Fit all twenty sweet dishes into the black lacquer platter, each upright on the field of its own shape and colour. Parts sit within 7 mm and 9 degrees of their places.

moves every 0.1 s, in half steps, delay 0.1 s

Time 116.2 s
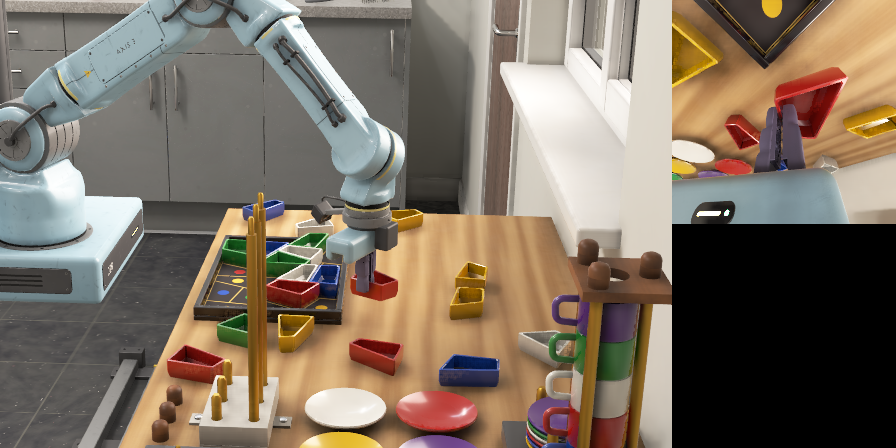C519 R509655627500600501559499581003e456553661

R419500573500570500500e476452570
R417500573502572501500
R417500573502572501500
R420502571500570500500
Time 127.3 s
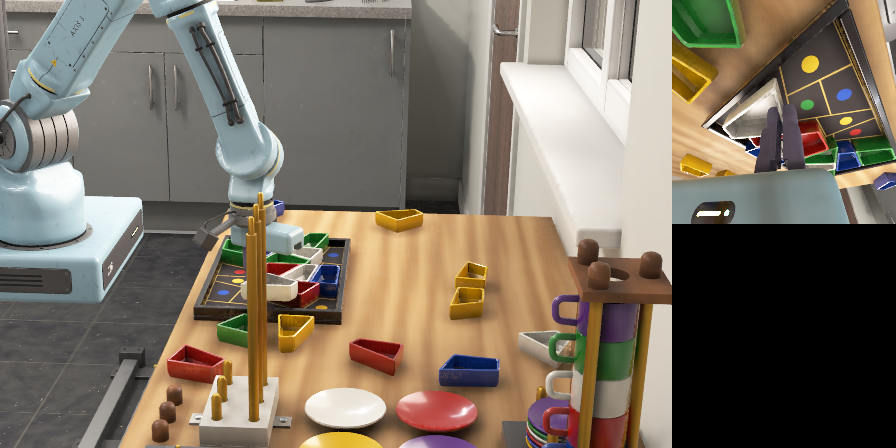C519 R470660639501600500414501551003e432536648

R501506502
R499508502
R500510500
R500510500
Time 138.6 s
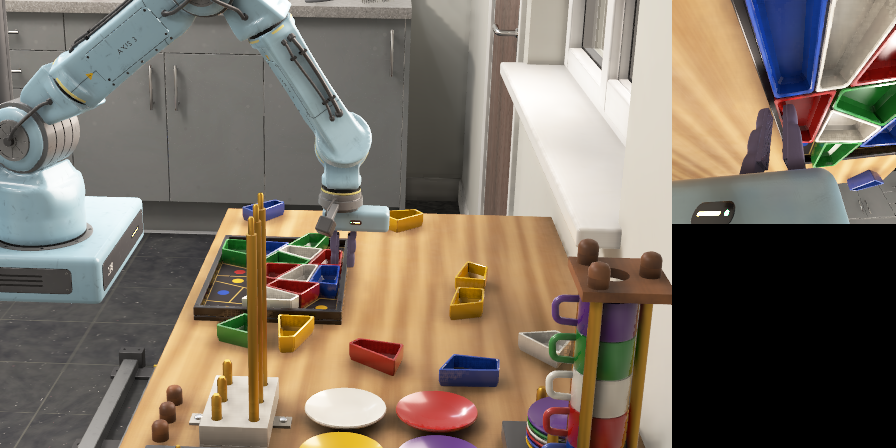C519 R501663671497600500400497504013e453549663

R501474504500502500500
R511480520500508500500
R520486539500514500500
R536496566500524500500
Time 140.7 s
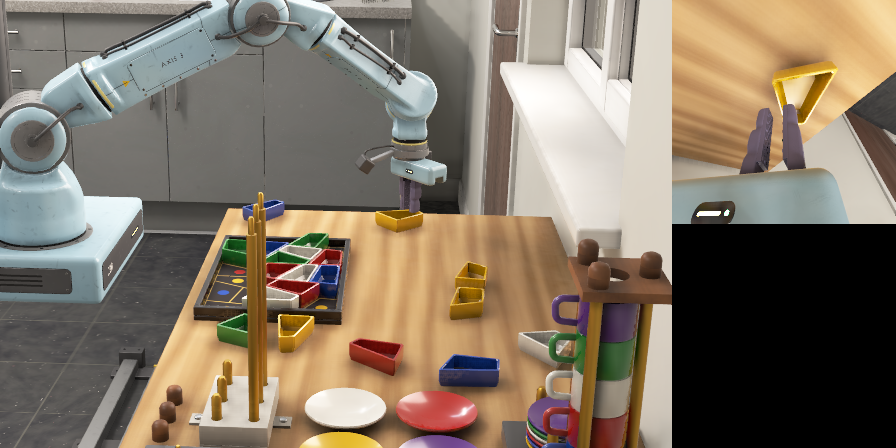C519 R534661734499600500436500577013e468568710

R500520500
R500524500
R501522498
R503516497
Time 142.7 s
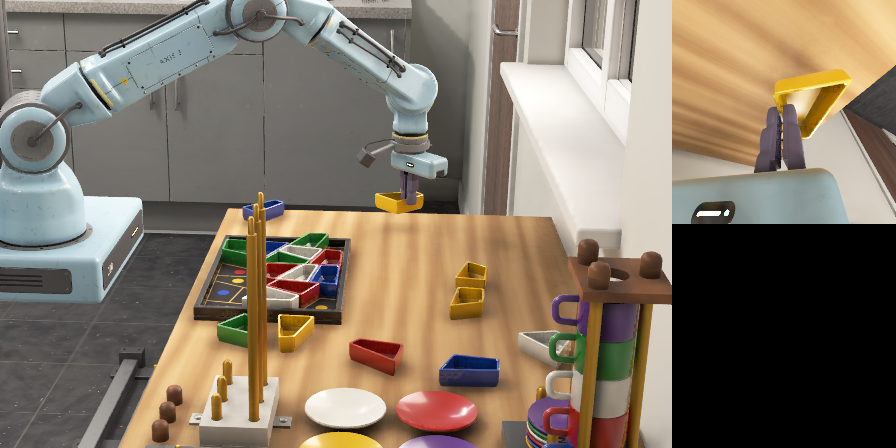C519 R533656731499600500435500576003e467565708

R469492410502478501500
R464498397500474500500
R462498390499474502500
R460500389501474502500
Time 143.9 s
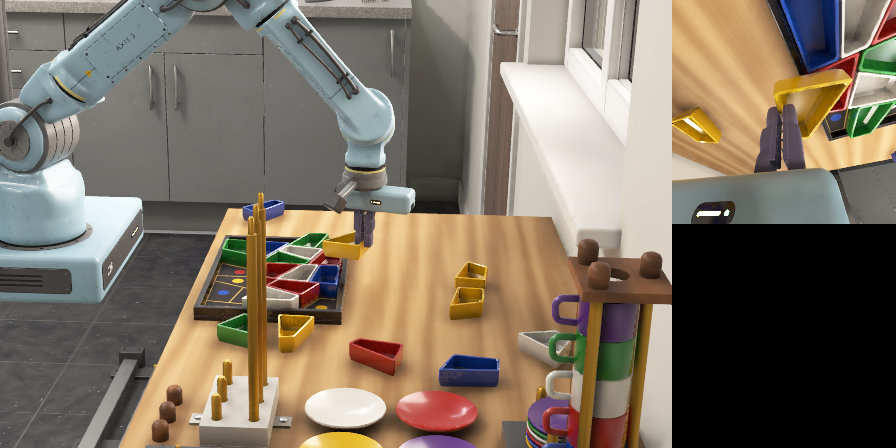C519 R510654665498600501404498529003e452547663

R462504392500474500500
R466506407502478501500
R473506426501482502500
R484506454499488502500
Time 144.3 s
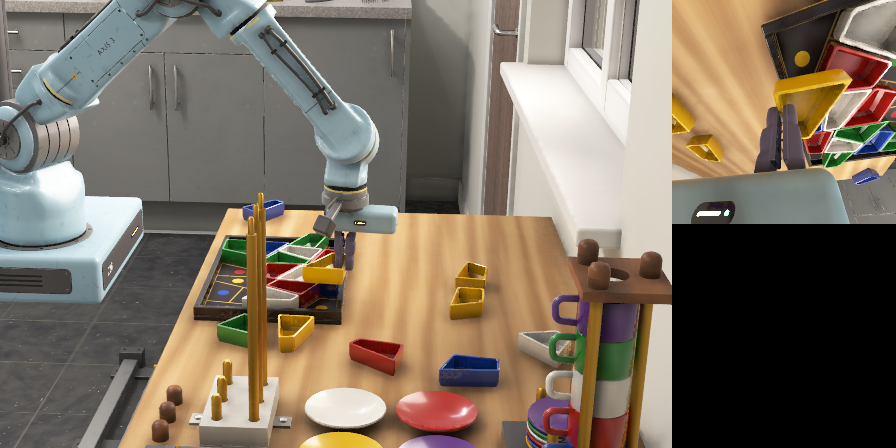C519 R502655642497600501401497510003e445547648

R492504477498494499500
R498500493
R499500498500500500500
hold
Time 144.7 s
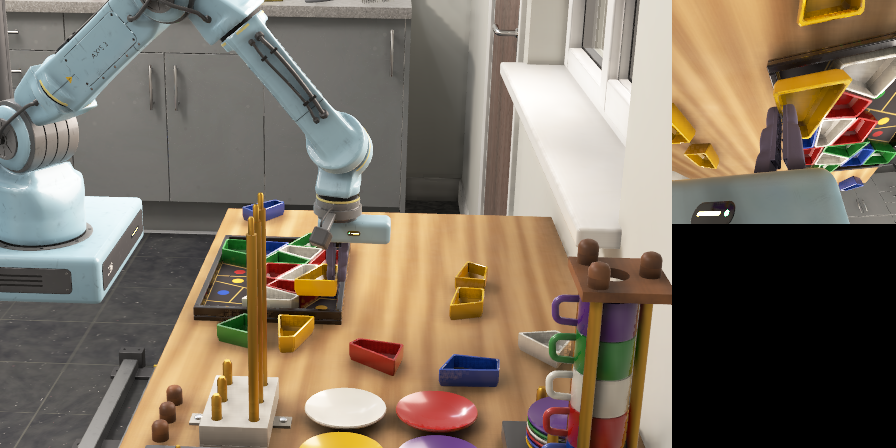C519 R500656636497600500400497504003e443548645

hold
hold
R502504501
R502508499
R502510499
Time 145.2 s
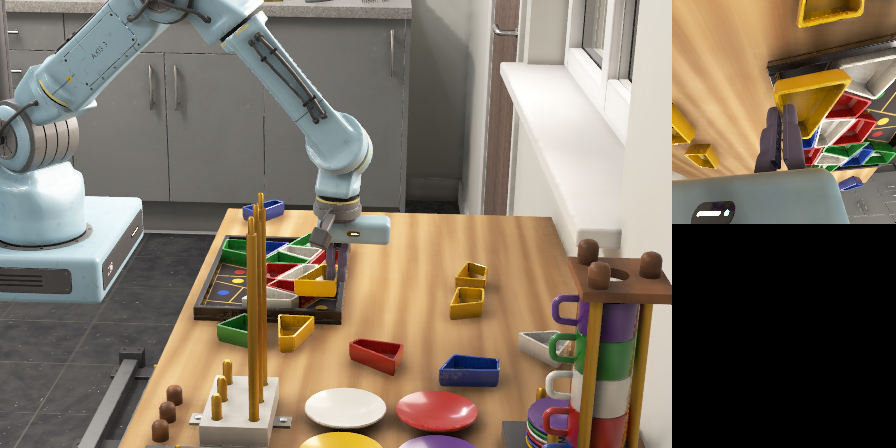C519 R500656636497600501400497505003e444548644

R500510500
R499510504
R498510506
R496510505
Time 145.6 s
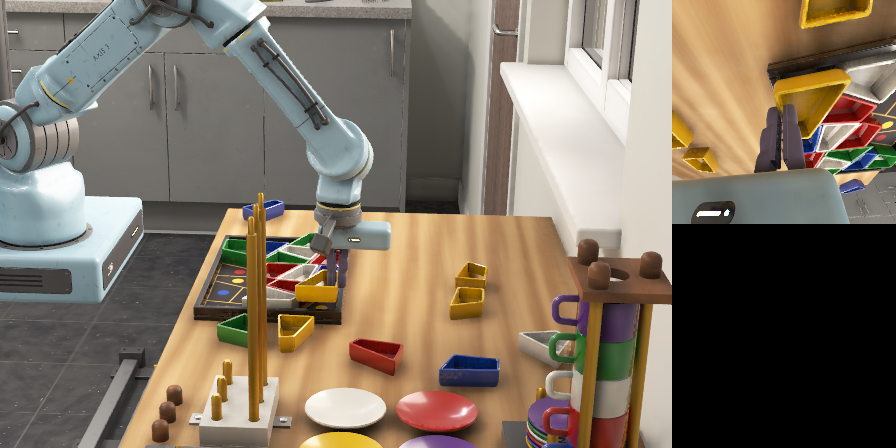C519 R500658636497600501400497505003e445550644

R497508503
R499508502
R499510502
R499510502
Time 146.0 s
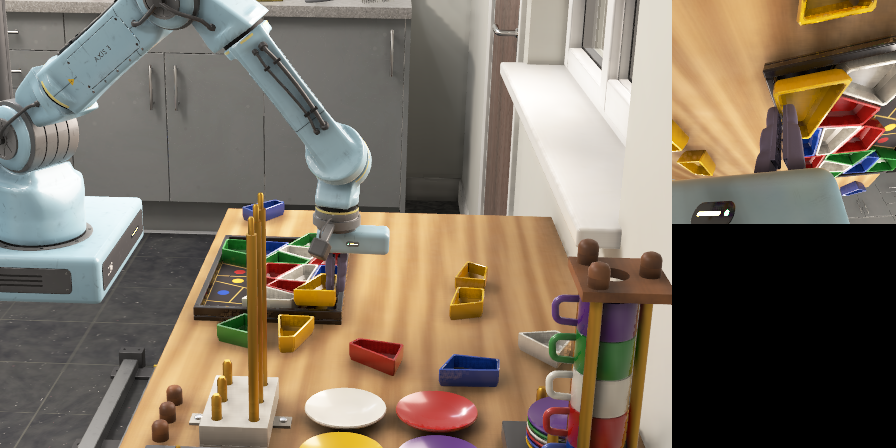C519 R500660637497600501400497505003e445550644

R500510500
R500510500
R500510500
R500508500
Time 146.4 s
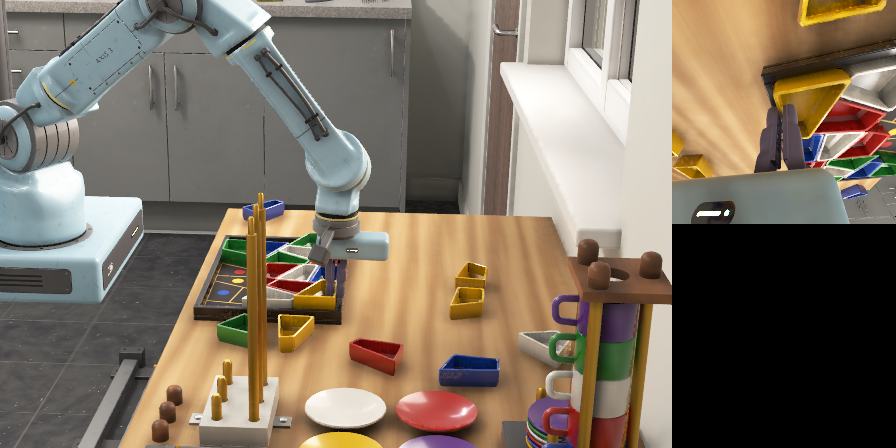C519 R500663637497600501400497505003e446552644

R500506500
R500504500
R500502500500498500510
R500500500500498500507
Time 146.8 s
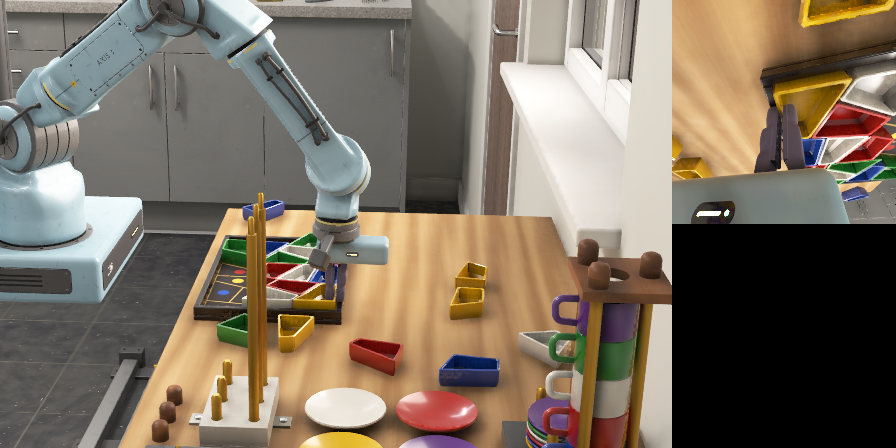C519 R500664637497600500400497505003e447553643

R500500500500500500500
hold
hold
hold
R498490499
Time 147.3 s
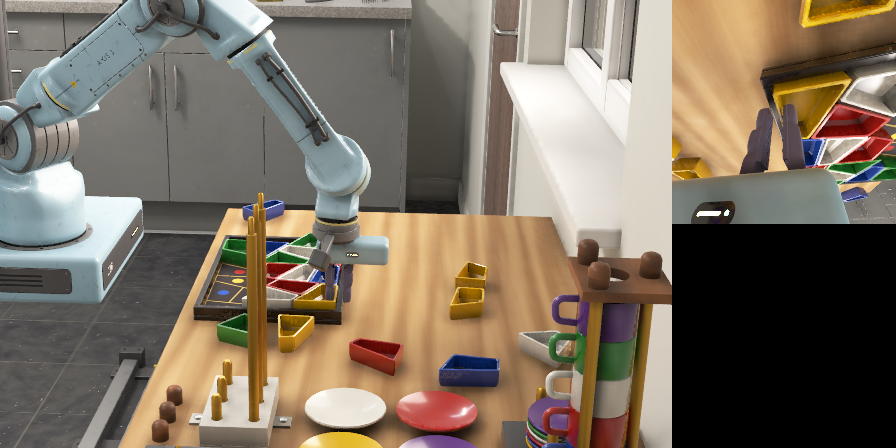C519 R500664637497600500400497504013e447553643

R496480501
R496474499
R501474496
R509480484498504499500
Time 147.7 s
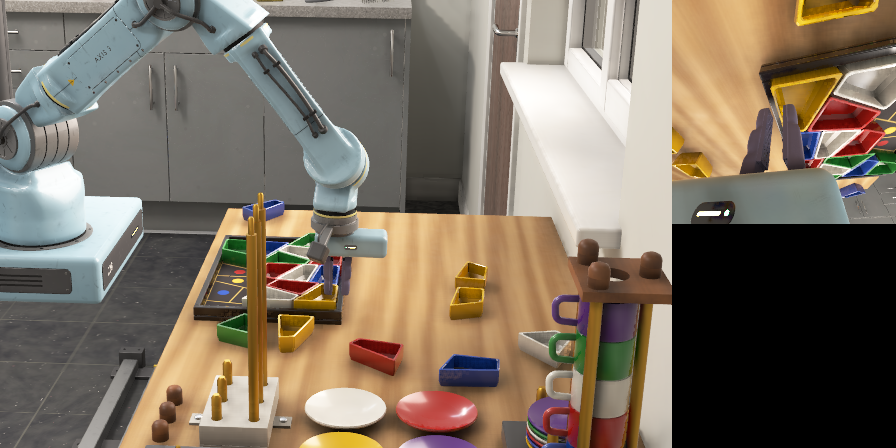C519 R499661637497600500400497504013e445550644

R517488467496506501500
R529496442494508500500
R539500421490512499500
R544500409487514501500
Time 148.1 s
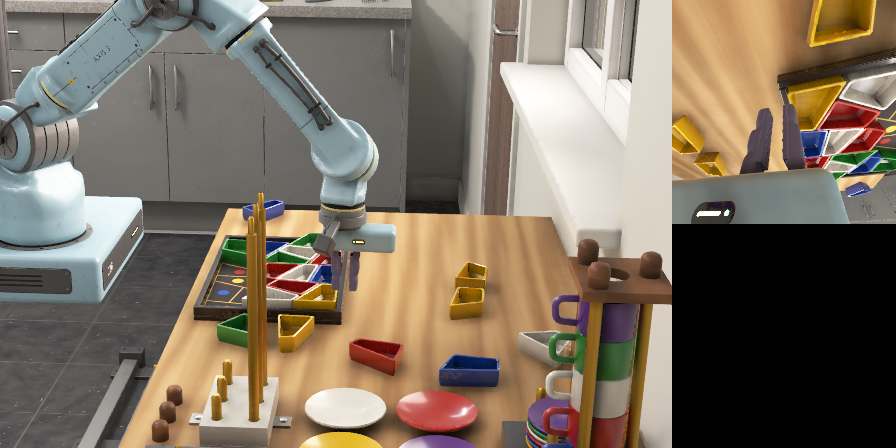C519 R503658630497600498400497508013e446552643

R547502405487514501500
R548504403487514501500
R547506405487514501500
R542508418487512501500
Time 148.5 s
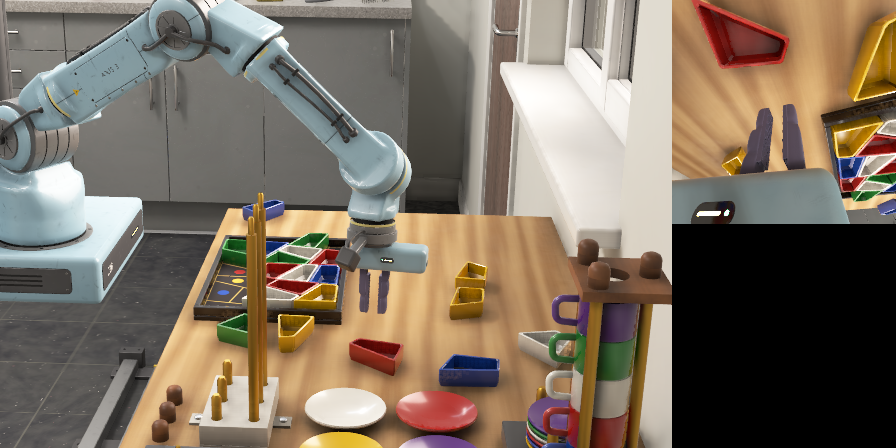C519 R513658609496599489402498519013e451562639

R533510434489510501500
R520508460494506500500
R510506478
R504502493498502499500
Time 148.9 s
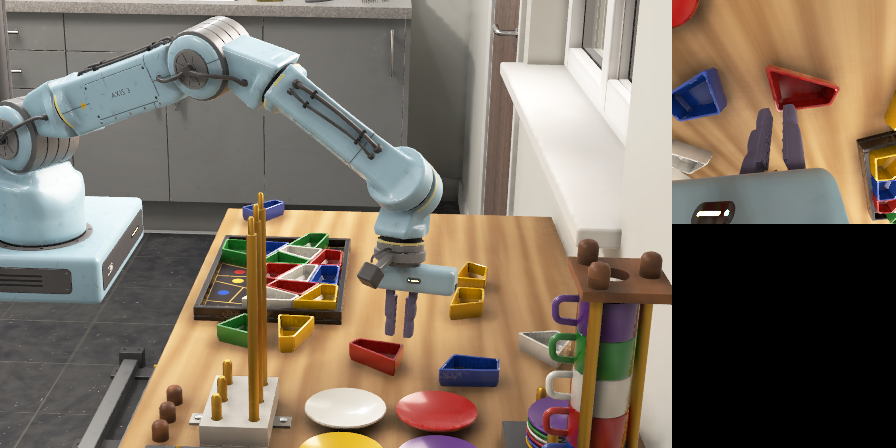C519 R520660595494598483404499526013e457574636

hold
hold
hold
R500510500
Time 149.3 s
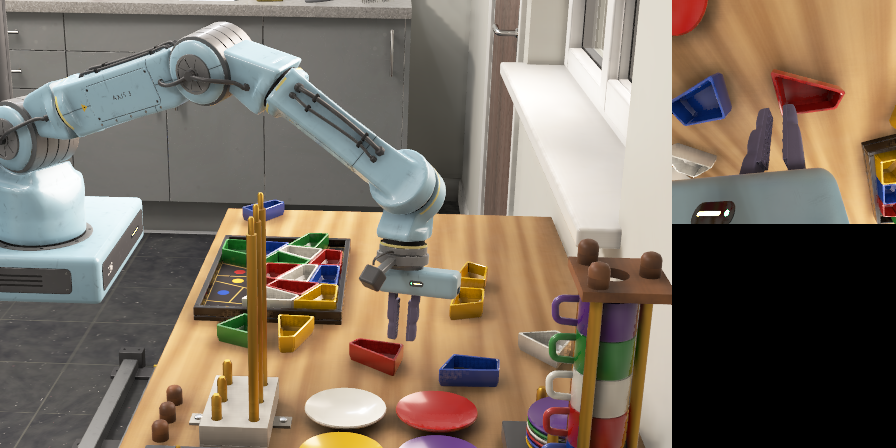C519 R521660594494598482404499527013e458575636

R500520500
R500526500
R502522501
R502516501
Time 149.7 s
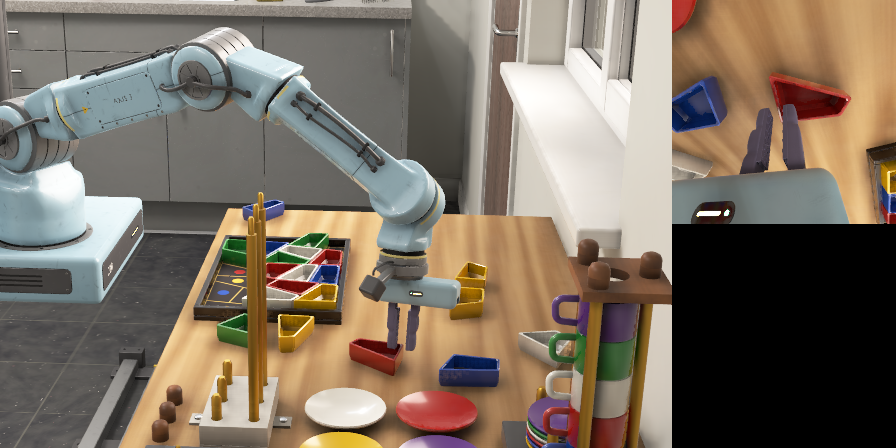C519 R521664594494598482404499527013e458577636

R504510499
hold
hold
R500498500500500500487
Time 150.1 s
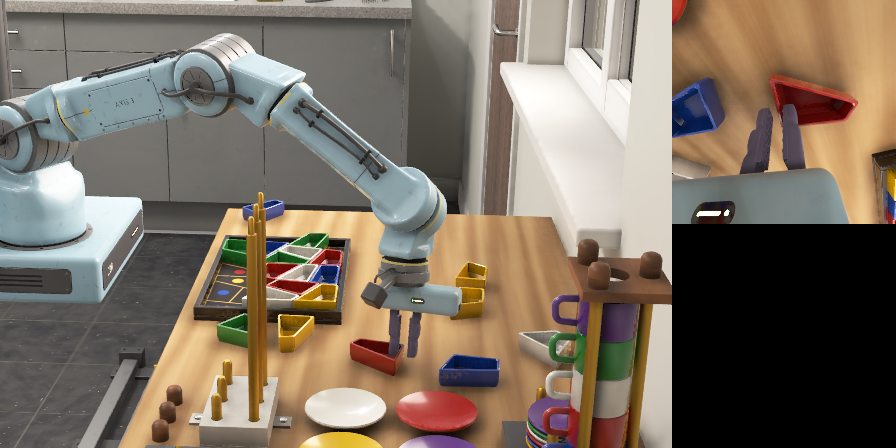C519 R521666594494598482404499527013e459579635

hold
hold
hold
hold
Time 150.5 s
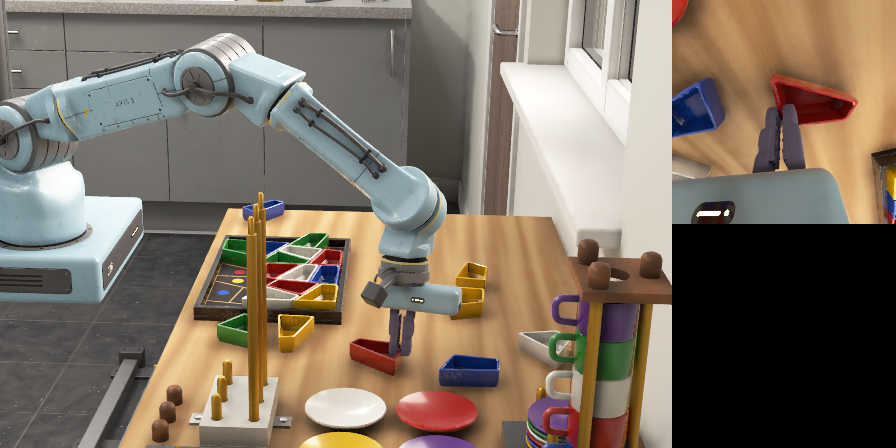C519 R521666594494598482404499527004e459579635

hold
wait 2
R500484500
R500468500
R500456500
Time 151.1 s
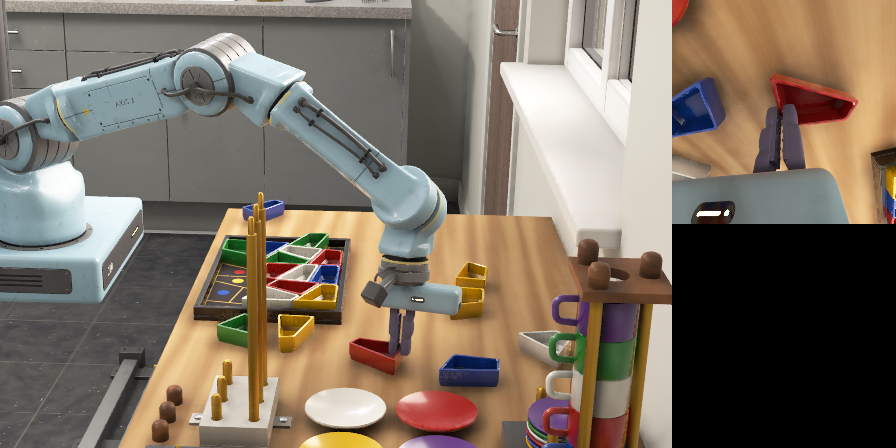C519 R521665594494598482404499527004e459579636

R497458503500504500500
R487460515500516500500
R472468532500532500500
R456482554500556500500
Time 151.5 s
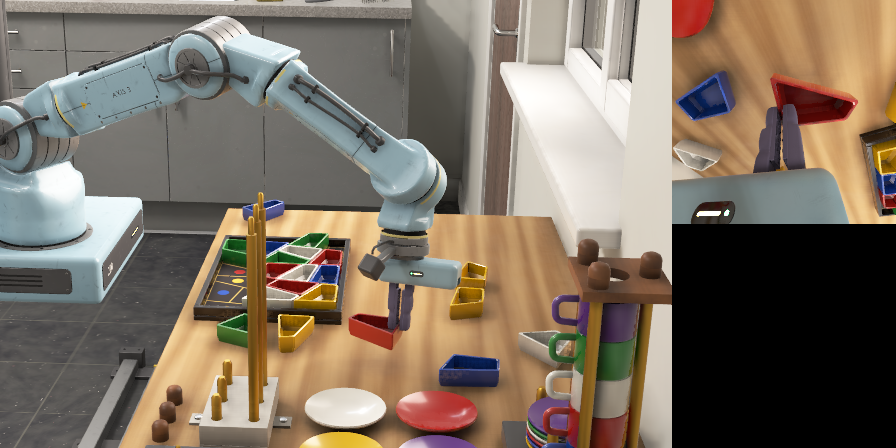C519 R520656595493598483405499532004e457572637

R440494575502576501500
R428498586502586501500
R423498591502594501500
R422500594501598502500
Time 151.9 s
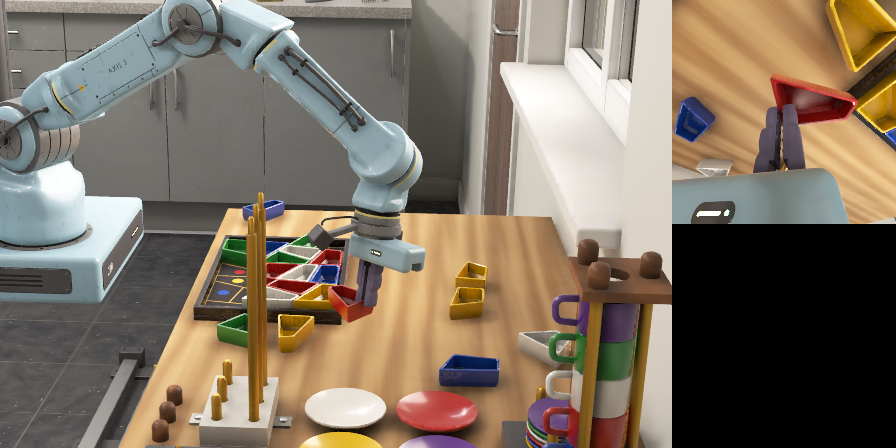C519 R508654610486598488434499575004e454559646

R422500593501596502500
R422500593502596501500
R420500594500598500500
R422500594502596501500
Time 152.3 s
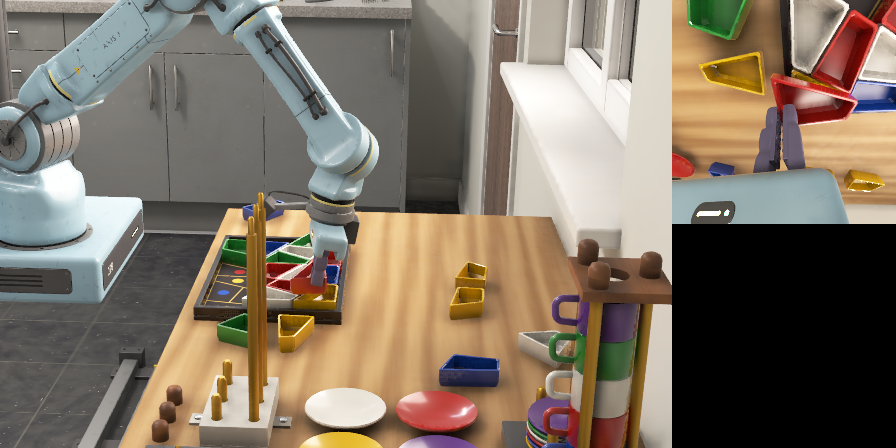C519 R491653630481598501501499600004e449546657

R422500594502596501500
R423500591502596501500
R422502593502598501500
R423502591502596501500
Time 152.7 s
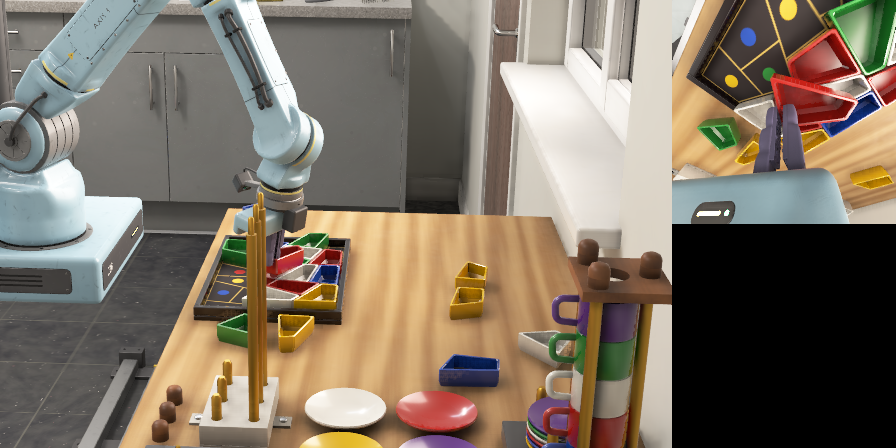C519 R474654650487598514567499574004e441536667

R425504591502592501500
R435506577502580501500
R448506560502564501500
R466506538502540501500
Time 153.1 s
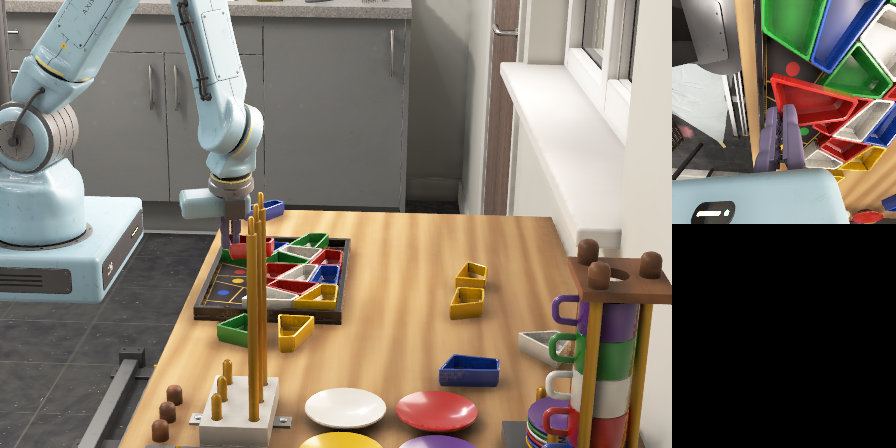C519 R458654669498598519599499516004e433528674

R484502519500520500500
R496502505
R499500502
hold
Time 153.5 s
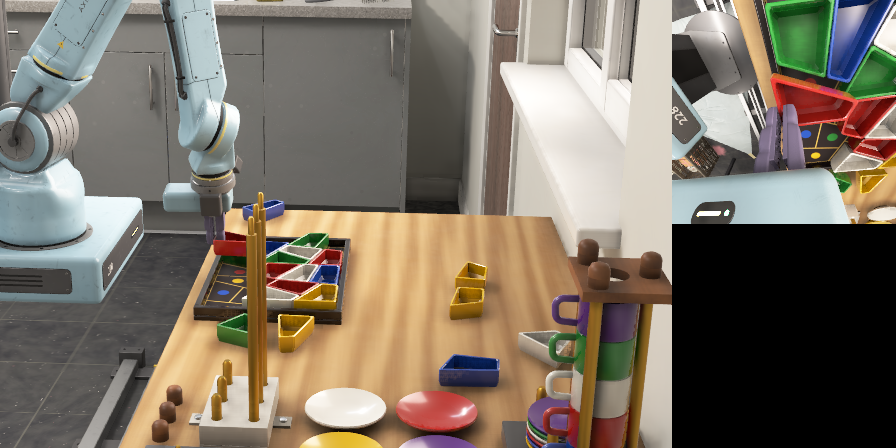C519 R453655674502598519600499495004e431527675

hold
R500500500
R500504500501500498500
R502510501
R502512501
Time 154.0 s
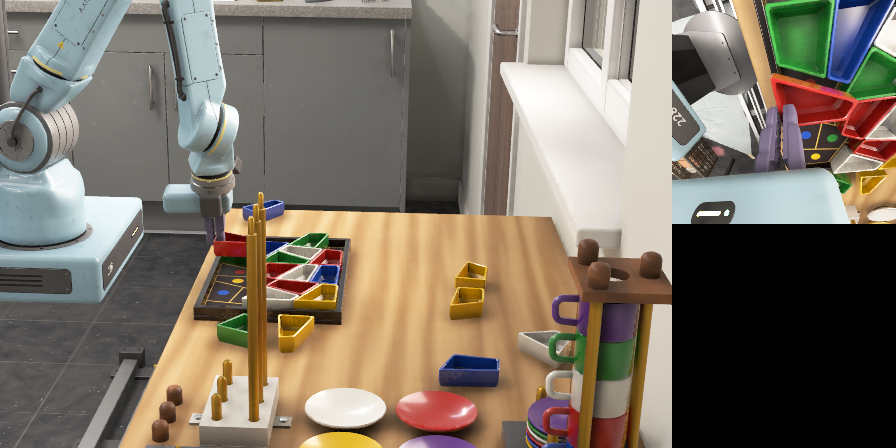C519 R453656674503598519600498495004e431527674

R502510501500498500500
R502510501
R504510501
R506508502
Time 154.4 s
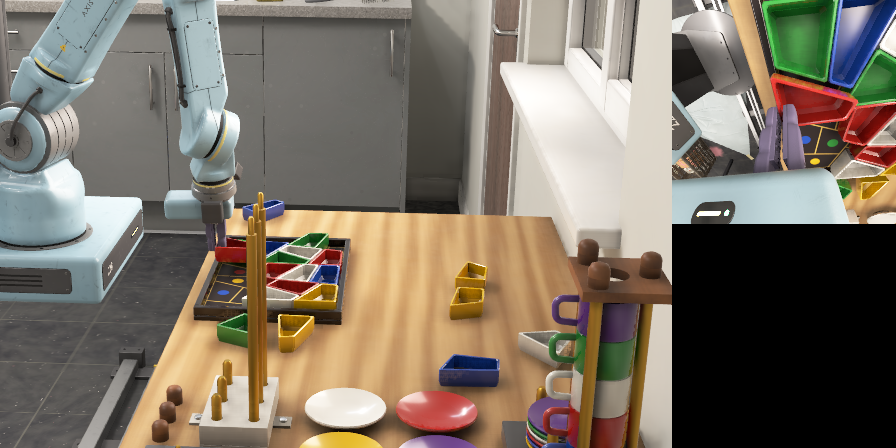C519 R454658674502598519600498496004e433529672

R506506502
R504508501
R500510500
R500512500
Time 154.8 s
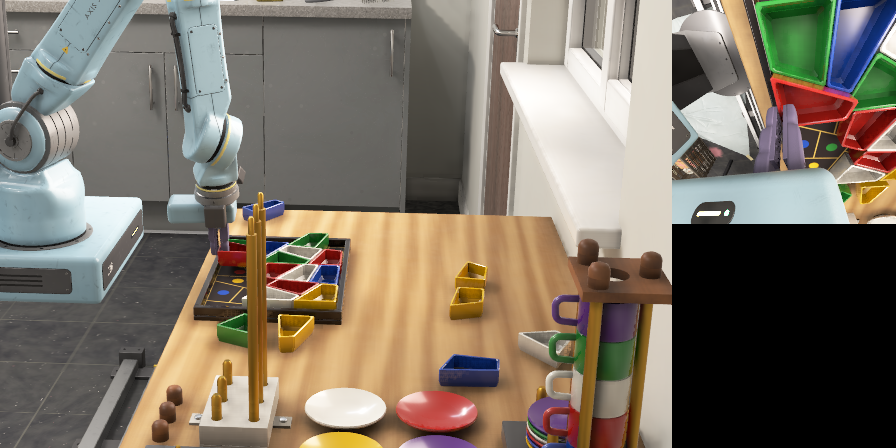C519 R454660675502598519600498496004e435530671

R500510500
R501510498
R500510500
R500508500
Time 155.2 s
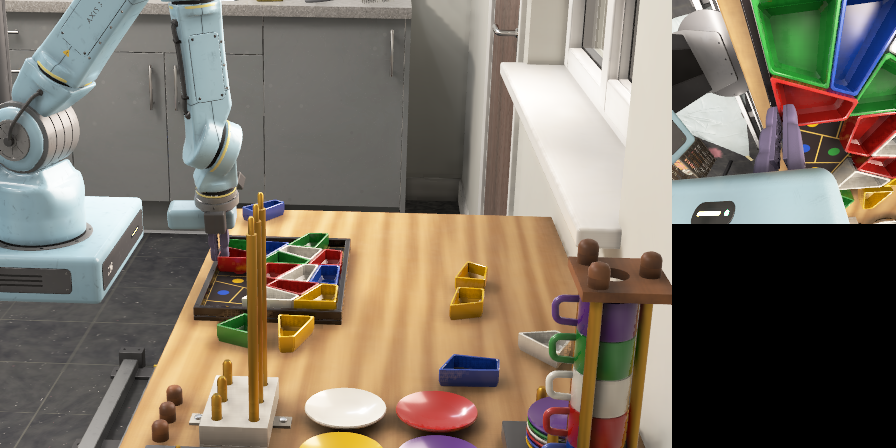C519 R454663675502598519600498496004e437532668

R500506500
hold
R500502500500500500510
R500500500500500500507
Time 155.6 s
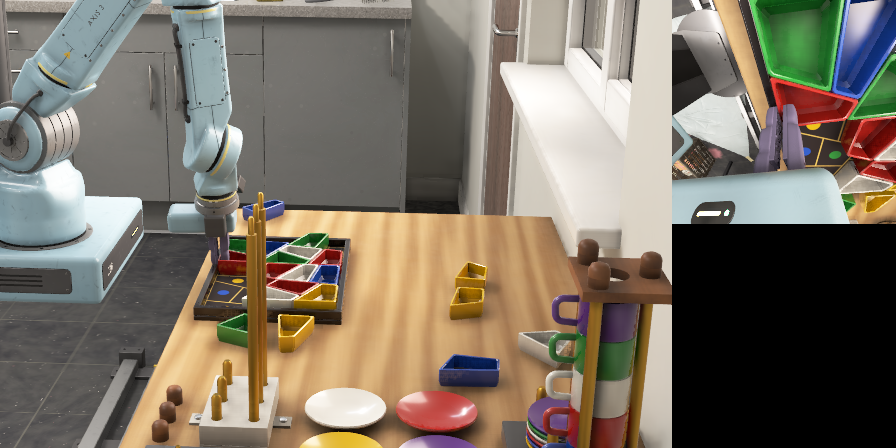C519 R454664675502598519600498496004e438533666

hold
hold
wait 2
R502492501
R504482499
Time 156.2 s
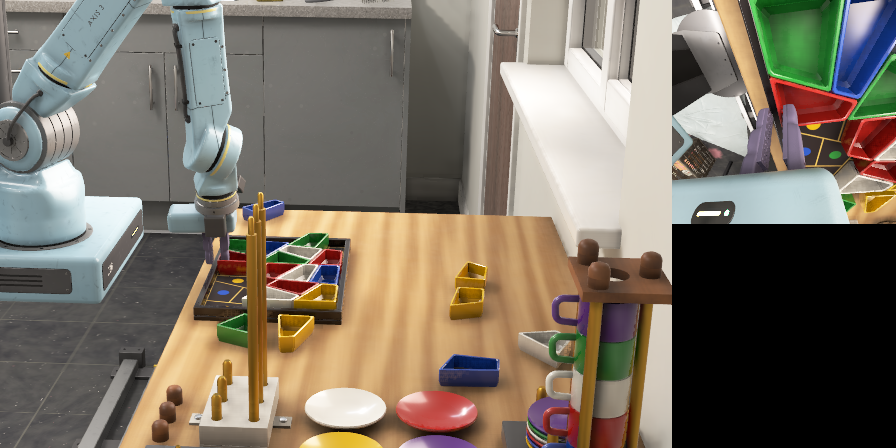C519 R454664675502598519600498496013e438534666

R504478499
R503478497500496500500
R507484490500484500500
R513490477498470499500
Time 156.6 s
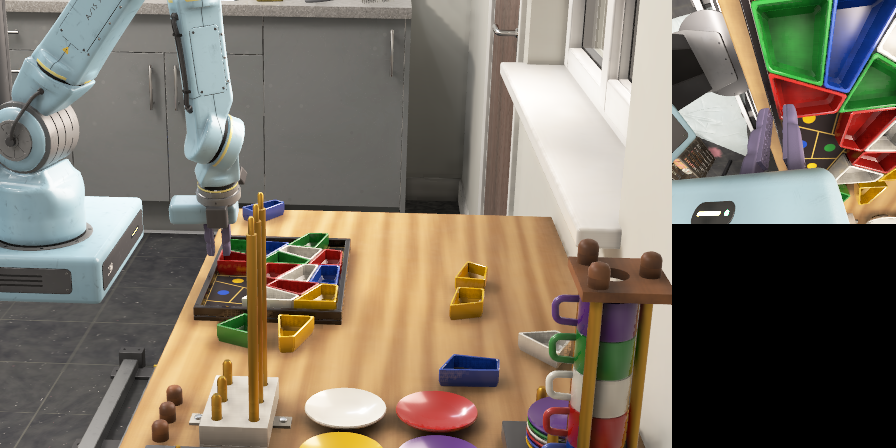C519 R455659674502598519600498497013e435530671

R522496458496446501500
R529498442494426500500
R533500432492414498500
R536500429493410496500
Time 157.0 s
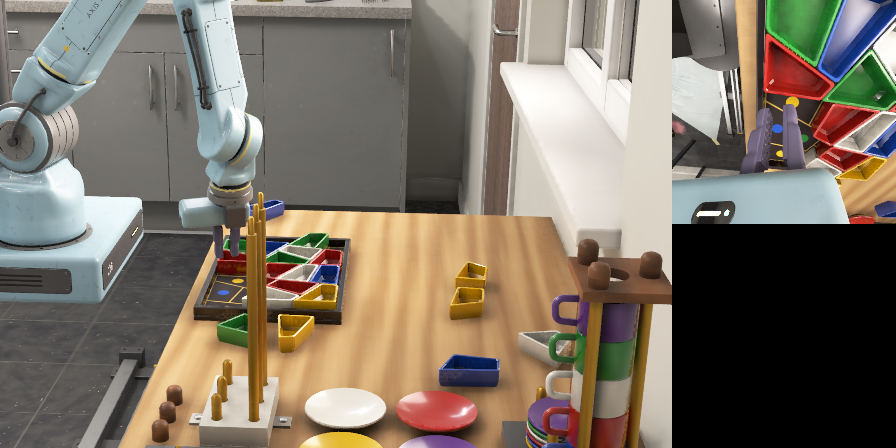C519 R460658666495598517594498535013e437532672

R536500429495406496500
R536502429495408496500
R537500427495408495500
R539500428496408493500
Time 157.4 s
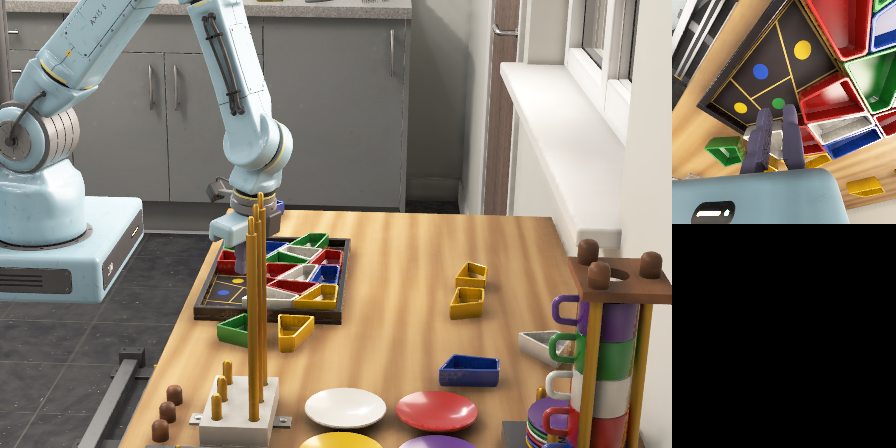C519 R468658650490599508550498587013e440535666

R537500427498406493500
R536500429500406494500
R536500429500408492500
R536502429500408492500
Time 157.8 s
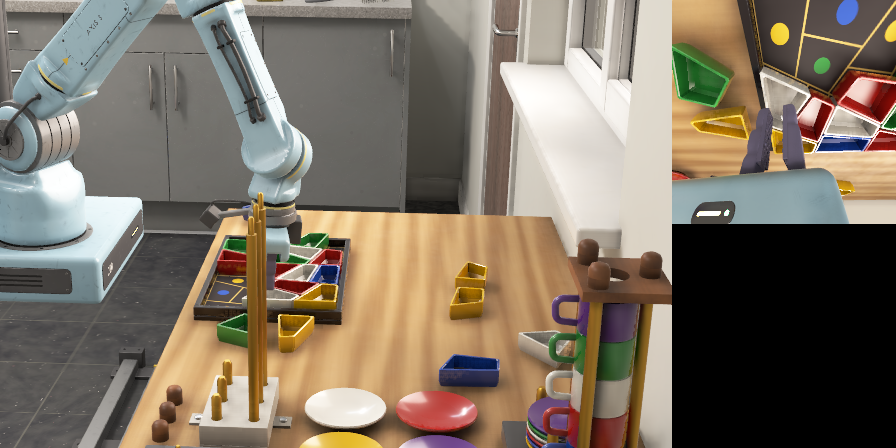C519 R476658635492600500481498598013e440539655

R536504431502408494500
R533506432504412495500
R529508440503424497500
R524508453503440497500
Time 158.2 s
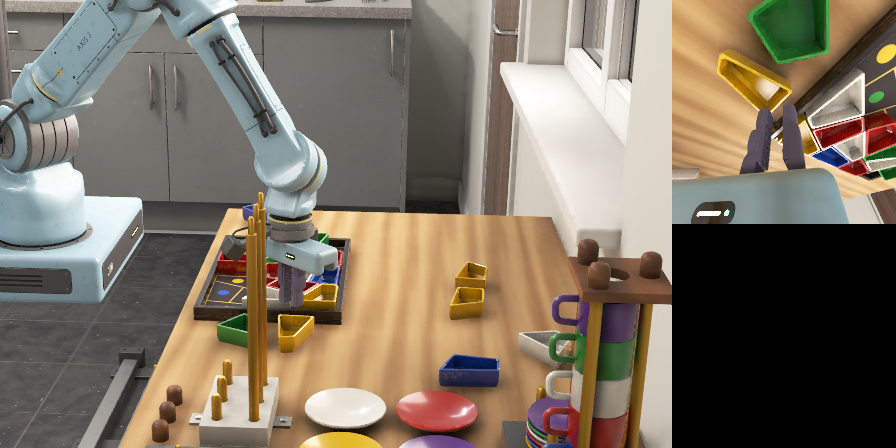C519 R484659620498600499423499563013e436545640

R516508471502460499500
R506506485501480498500
hold
R500500500500498500500
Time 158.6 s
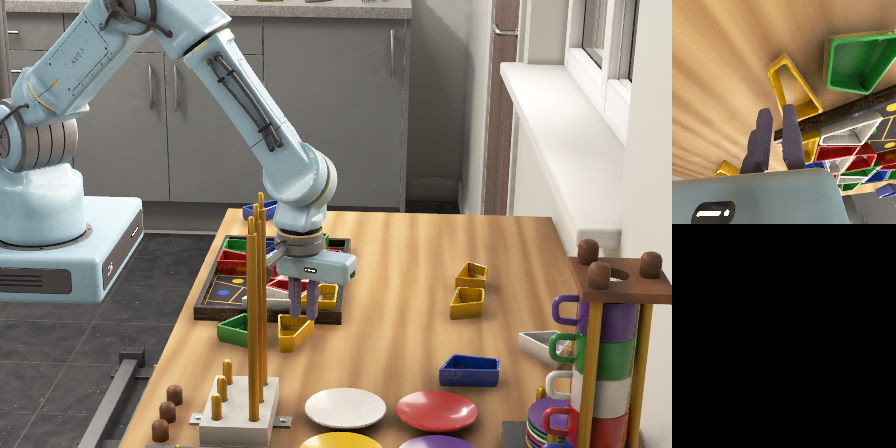C519 R488661612499600500407499536013e435550632

hold
hold
R500510500
R500520500
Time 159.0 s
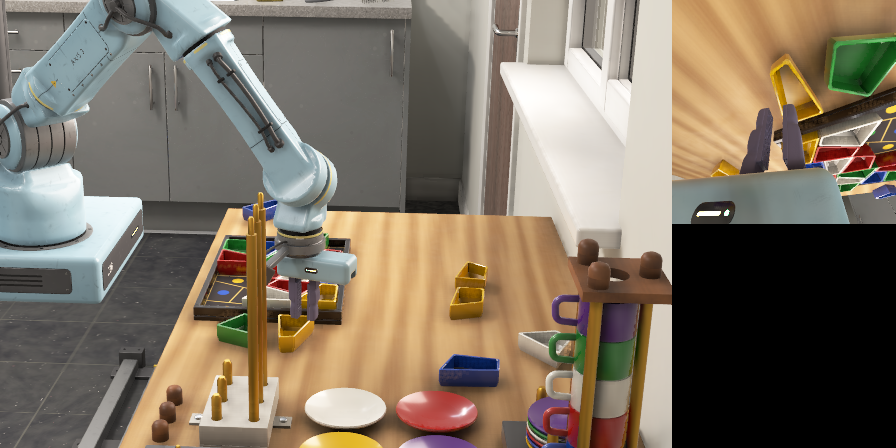C519 R488661612499600500406499535013e435550632

R502526501
R502526501
R502520499
R502510499
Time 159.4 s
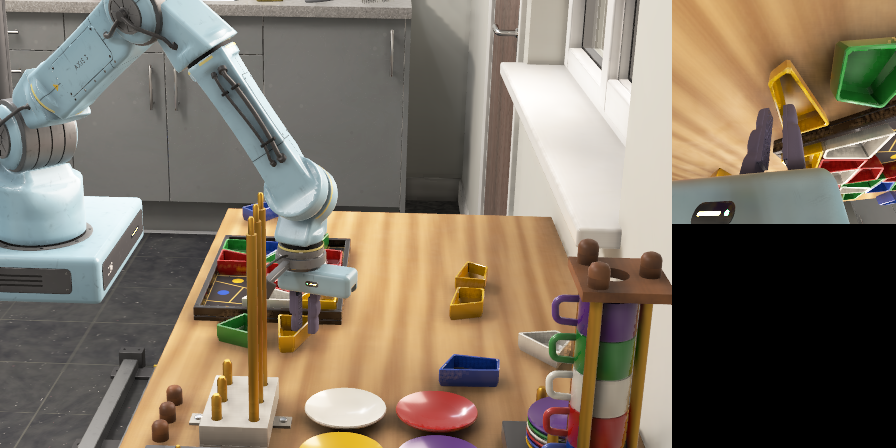C519 R488666612499600501406499535013e437553631

R502504499
hold
hold
R500500500500500500487
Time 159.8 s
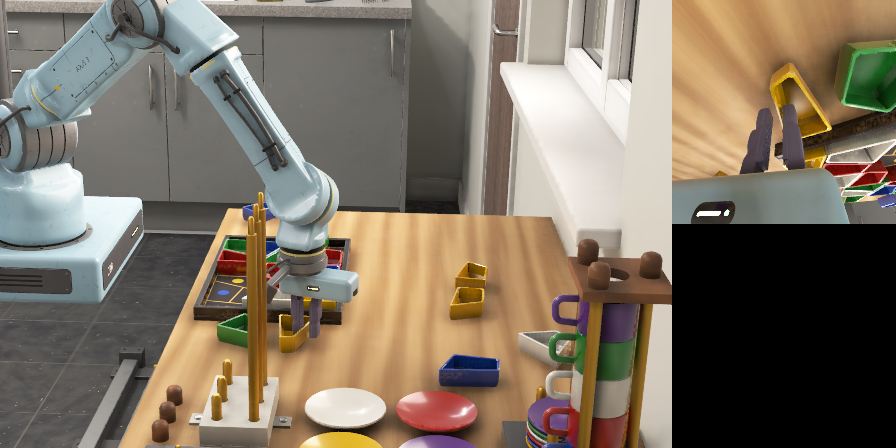C519 R488667612499600500406499535013e438555630

hold
hold
hold
hold
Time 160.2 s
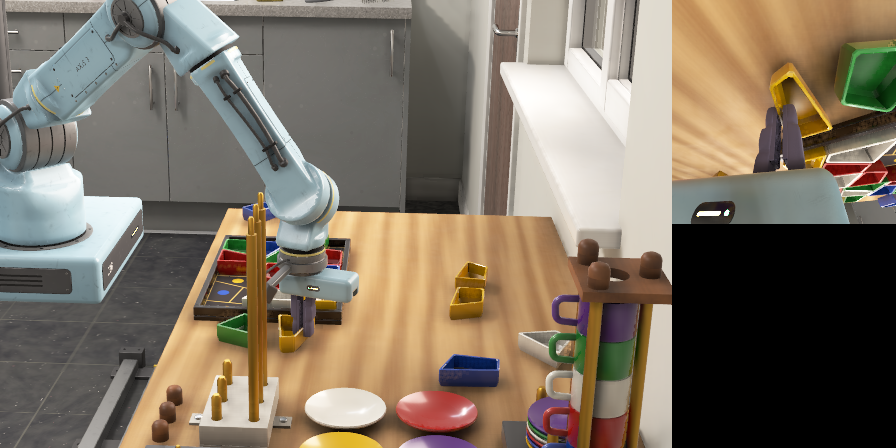C519 R488667612499600500406499535004e438555630

hold
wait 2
R500484500
R499468502
R499458502500502500500
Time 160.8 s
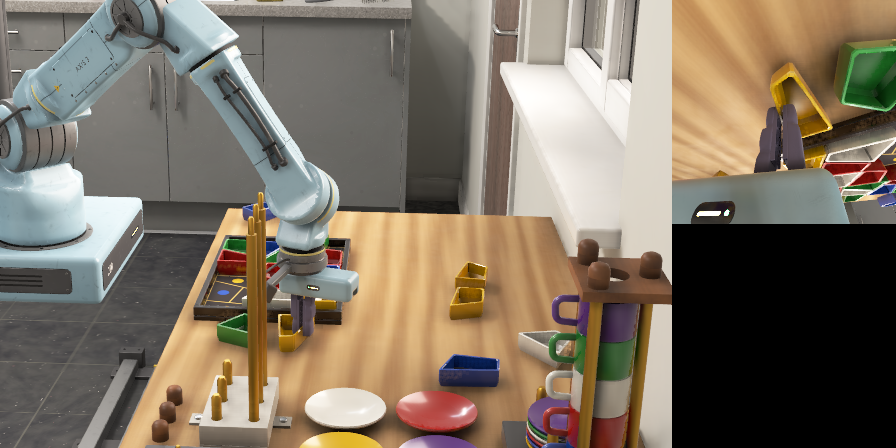C519 R488666612499600501406499535003e437554630

R497456503500504500500
R492462514500514500500
R483470531500530500500
R471482552502552501500
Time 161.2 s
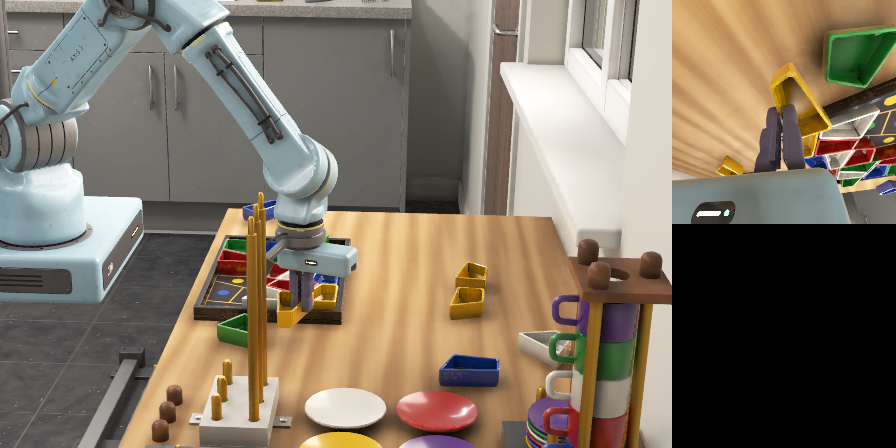C519 R487657614499600500408499539003e434548634

R460492570502570501500
R452498584500584500500
R451500588499588502500
R450500590501590502500
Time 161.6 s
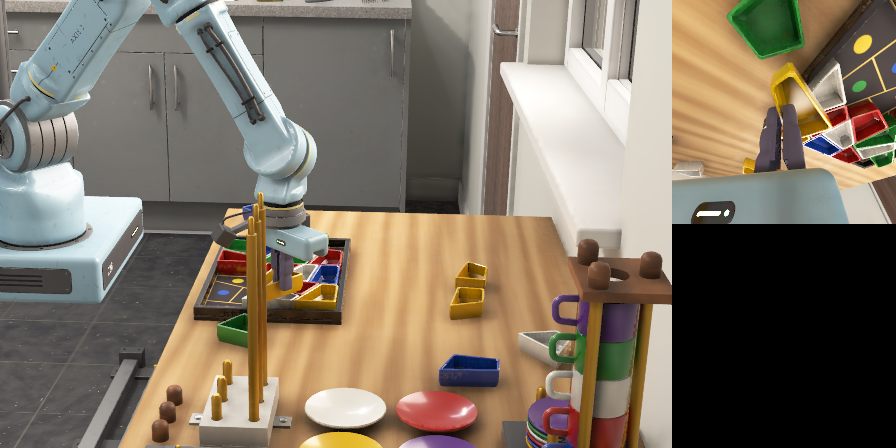C519 R479655628500600501438499578003e433539645

R450500590502590501500
R449502587502588501500
R451504586502586501500
R459506574502574501500
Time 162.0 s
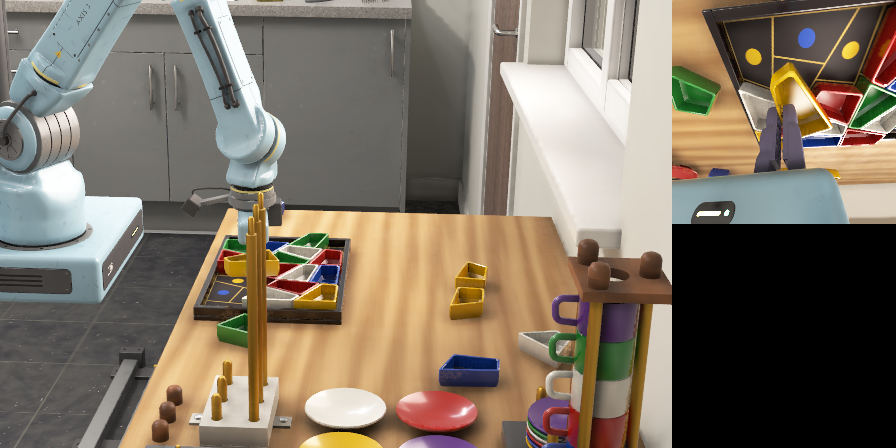C519 R466655649500600502509498600003e433531665

R467506559502560501500
R477506537502538501500
R489504518502520501500
R496502505
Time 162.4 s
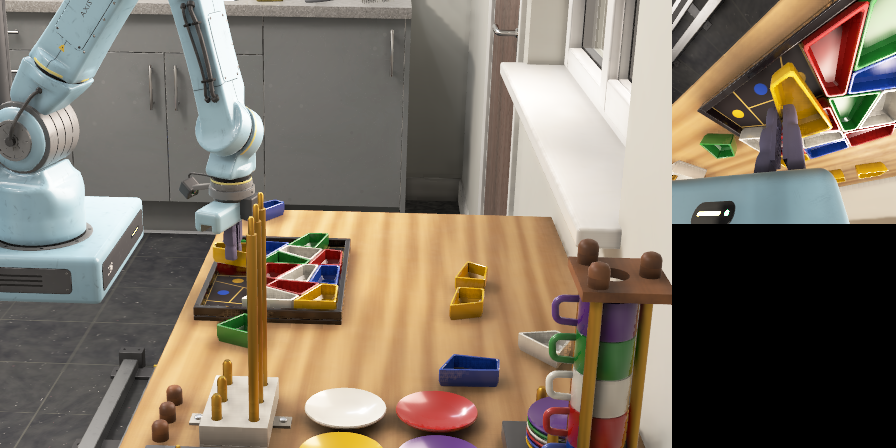C519 R460656660501600502545498589003e433529671

R499500502
hold
hold
hold
R502504501
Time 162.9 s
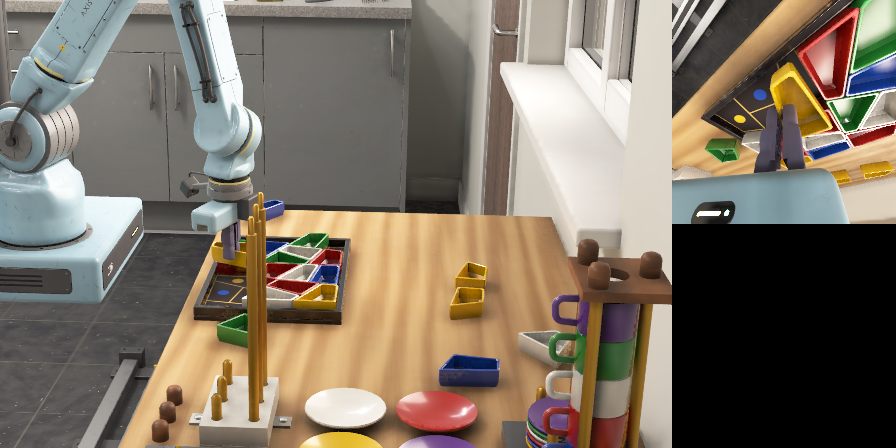C519 R460656661500600503547497588003e433529671

R502510501500502500500
R500512500
R500510500
R502510501
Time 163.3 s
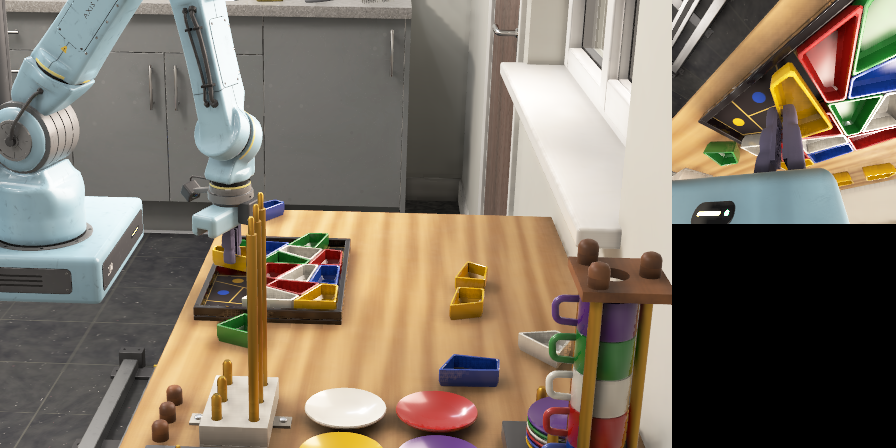C519 R460658661500600503548497588003e434530670

R506510502
R505508504
R503506503
R501508502
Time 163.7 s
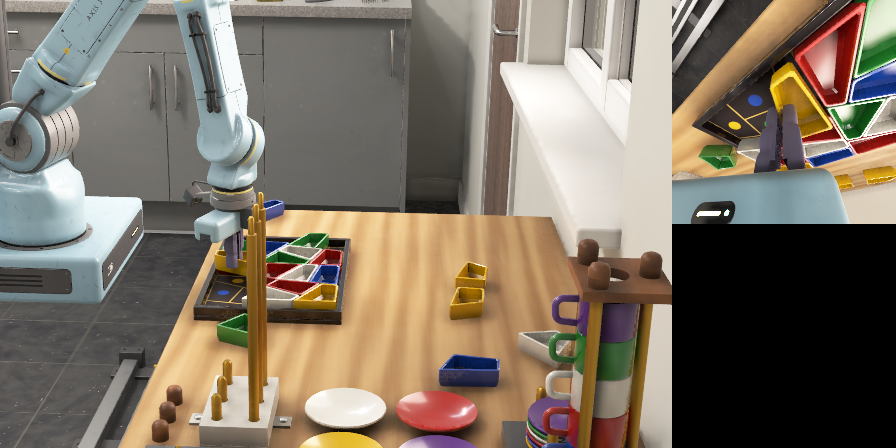C519 R461660661500600503548498588003e437532670

R500510500
R500512500
R500512500
R500510500
